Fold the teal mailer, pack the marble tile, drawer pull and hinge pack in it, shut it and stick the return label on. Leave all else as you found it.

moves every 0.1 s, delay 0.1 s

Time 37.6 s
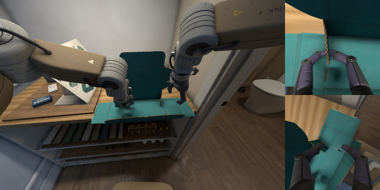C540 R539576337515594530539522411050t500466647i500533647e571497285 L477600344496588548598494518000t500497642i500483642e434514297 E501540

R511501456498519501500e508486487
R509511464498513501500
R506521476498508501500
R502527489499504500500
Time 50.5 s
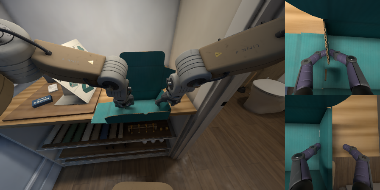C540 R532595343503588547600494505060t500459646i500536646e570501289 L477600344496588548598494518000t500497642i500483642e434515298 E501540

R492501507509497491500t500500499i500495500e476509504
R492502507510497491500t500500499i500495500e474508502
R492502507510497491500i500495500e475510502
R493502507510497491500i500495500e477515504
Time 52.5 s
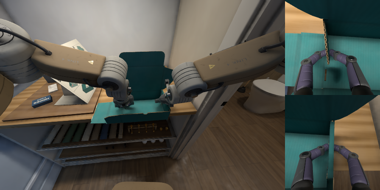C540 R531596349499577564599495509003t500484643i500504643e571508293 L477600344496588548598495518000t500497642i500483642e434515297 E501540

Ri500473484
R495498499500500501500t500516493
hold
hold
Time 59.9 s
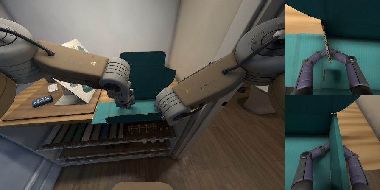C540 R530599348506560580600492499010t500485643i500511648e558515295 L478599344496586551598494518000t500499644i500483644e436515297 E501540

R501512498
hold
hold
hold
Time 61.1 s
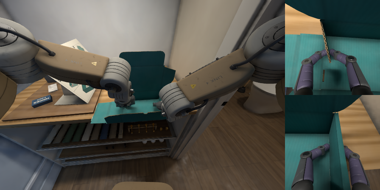C540 R529599348504565576600494500012t500485644i500514648e561513294 L478599344495586551598495519000t500499644i500483644e436514297 E501540

Rt500501500i500484494
hold
Rt500502499i500483493 Lt500495498i500507498
R500499499501497503500t500509497i500473487 L500503499t500489494i500517494
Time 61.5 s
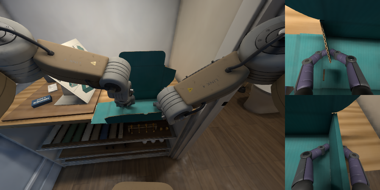C540 R529599348504561579600493500011t500485644i500513648e559514294 L478599344495586551598494519000t500499644i500483644e436514296 E501540

R501498500499494505500t500517492i500463477 L500505499t500482488i500528486
R503497501499492506500i500461476 L500507499t500481488i500529486
R503495500499491507500t500513494i500458474 L499508501
R501494499499491506500t500508496i500458473 L497509501
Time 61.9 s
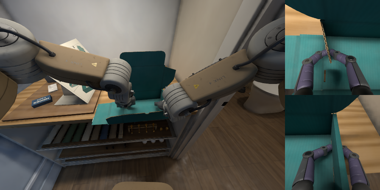C540 R530599349500563578600496503003t500493641i500513648e563513294 L479599343496585552598494518000t500498643i500484643e437515297 E501540

R500494497t500509495i500458474
hold
hold
R500495497495491505500t500507496i500461476 L495510501t500483490i500526489
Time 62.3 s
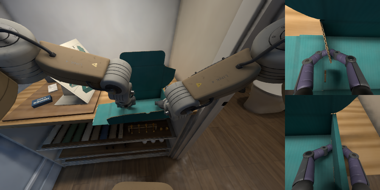C540 R530599350500563578600496503003t500493641i500513649e565513295 L479599343496585552598493519000t500498643i500484643e437515297 E501540

R500495498492489505500t500504498i500465480 Lt500486492i500522491
R500496497494488506500t500503499i500468483 L495511501t500488493i500518493
R501497497497488507500t500501499i500470484e551505499 L495512501t500489495i500516495
R502499497502490507500t500500499i500470485e547514502 Lt500490495i500514495
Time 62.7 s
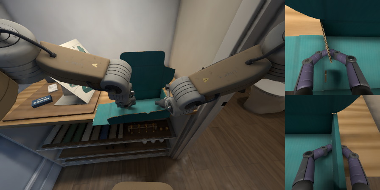C540 R530599350495566575600497508005t500492642i500514650e569512295 L479600344496585552598493519000t500498643i500485643e437515297 E501540

R502501496505491507500t500500499i500470485 Lt500491496i500513496
R502502496504492507500t500501500i500471486 Li500512497
R503502496t500501500 Lt500492496i500511497
Rt500501500i500471487
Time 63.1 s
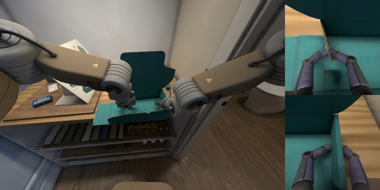C540 R529599350493565576600499509010t500490642i500516650e574515296 L479600344496585552598493518000t500499643i500485643e437515298 E501540

Lt500492497
R503502496504491504500t500503498i500468484 Li500510498
R502500497501492503500t500511495i500458475
R501499498497493502500t500513493i500455471 Lt500492497
R500497499494493502500t500513493i500455471
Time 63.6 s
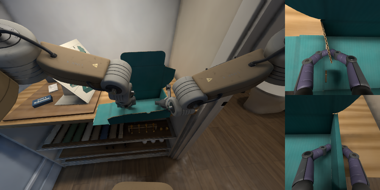C540 R530599350495566575600498508007t500491642i500515650e573515296 L479600344496585552598493518000t500499643i500485643e437515298 E501540

R498495499491493503500t500510495i500457472
R498495499490493504500t500511494
R497495500490493505500t500513494i500460474
R497495500t500514493
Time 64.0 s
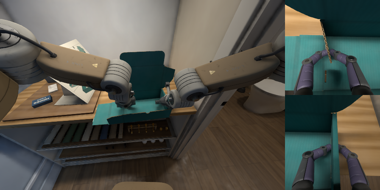C540 R530599350494575566599498511002t500491642i500510649e576513295 L479600344495585552598494519000t500498643i500484643e436515298 E501540

hold
R496495500499498502500
hold
hold
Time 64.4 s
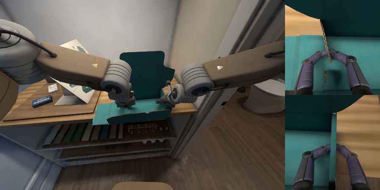C540 R530599351490578562599501515003t500491642i500510649e579513295 L479600344495585552598494519000t500498643i500484643e436515298 E501540

R496496499504499502500t500512494i500464477
R497497498508500503500t500508496i500469482
R498497498510500503500t500506498i500473485
R498498498510500502500t500505498i500476487
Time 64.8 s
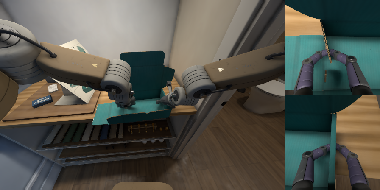C540 R530599350489574566599501515003t500490642i500510649e580514295 L479600344495585552598494519000t500498643i500484643e436515298 E501540

R498499498510500502500t500504499i500478489
R497501498510499502500t500504499i500480491
R497502498509499502500t500505498i500482492
Rt500503499i500479490
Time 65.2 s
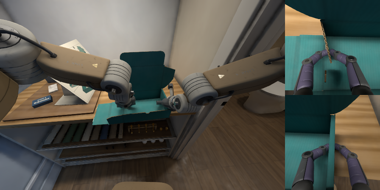C540 R531598350488567573599502515005t500488644i500510649e581515295 L479600344495585552598494518000t500498643i500484643e436515298 E501540

Rt500502499i500480490
hold
Rt500502499
R497506498510500501500i500481491
R497508498513500502500
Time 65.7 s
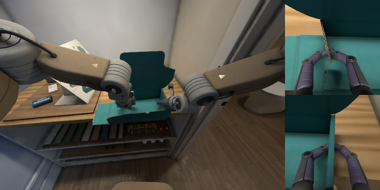C540 R531598350488567573599502515005t500487644i500509649e581515295 L479600344495585552598494518000t500498643i500484643e436515298 E501540

R497509498
R497511497509499501500t500502499
hold
hold
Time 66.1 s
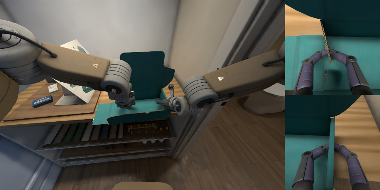C540 R531597351487563576599502515005t500487644i500509649e581516296 L479600344495585552598494518000t500498643i500484643e436515298 E501540

R498514496509500501500
R497515496510500501500e495523508
R497516495i500482491e496523508
R498518494507499501500e495519507
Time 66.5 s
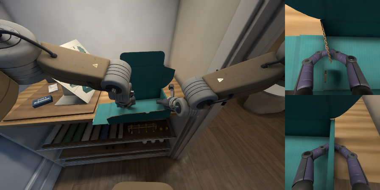C540 R531596352487561578599502515005t500487644i500509649e581517296 L479600344495585553598494518000t500498643i500484643e436515298 E501540

R498518494
hold
hold
R498520494
R498521494507499501500
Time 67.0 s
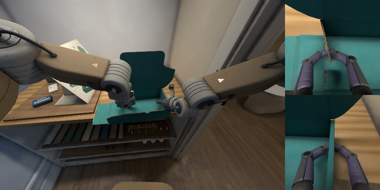C540 R531596352487560579599502515005t500487644i500509648e581517296 L479600344495585552598494518000t500498643i500484643e436515298 E501540

hold
hold
hold
R498516493502499500500
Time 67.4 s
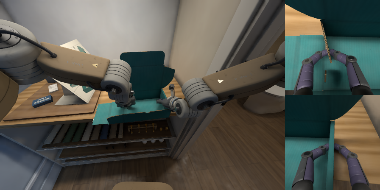C540 R531596352487559580599502515005t500487644i500509648e581517297 L479600345495585553598494518000t500498643i500484643e436515298 E501540

R497510494500499499500
R497504495499500499500
R496496497501501499500
R495495498502501499500
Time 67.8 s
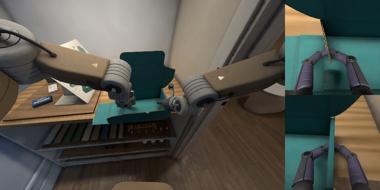C540 R531597351488565575599501514005t500487644i500509648e581516296 L479599344495585552598494518000t500498643i500484643e436515298 E501540

R495497499502501499500i500483492
R495500499
R495502499
R496505499502500501500
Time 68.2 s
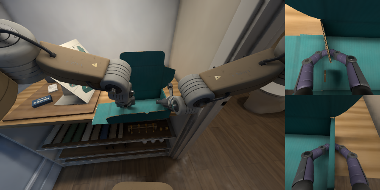C540 R531597350491565576599499513005t500487644i500508648e578515296 L478599344495585552598494518000t500498643i500484643e436515298 E501540

R496507499
R496508499
hold
R496507499
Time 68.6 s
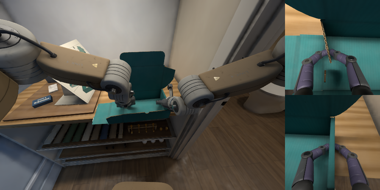C540 R531597351491565576599499512005t500487644i500508648e578516296 L478600344495585552598494518000t500498643i500484643e436515298 E501540

hold
R499499500500500500500
hold
hold
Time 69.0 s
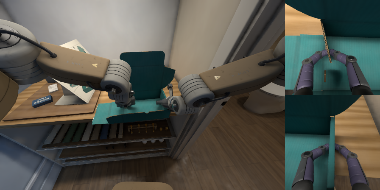C540 R531597350491567574599499512005t500486644i500508648e579515296 L478599344495585552598494518000t500498643i500484643e436515298 E501540

Ri500485493
hold
R499499500500500500500
hold
